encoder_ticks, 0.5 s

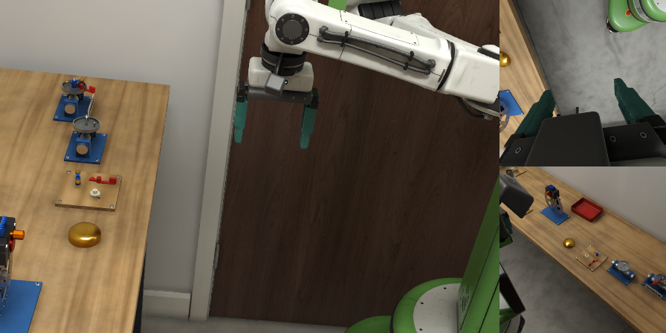R joints -131 99 72 119 -106 -101 87, 439 324 268, -1 2 -100, -98 -21 1, 94. Torso joints 371. Camera 340 1433 936, 9 -83 -55, -97 -19 12
559,3176,2873,3402,846,900,3037,94,371

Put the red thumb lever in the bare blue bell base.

608,3091,2820,3399,898,816,2978,54,373
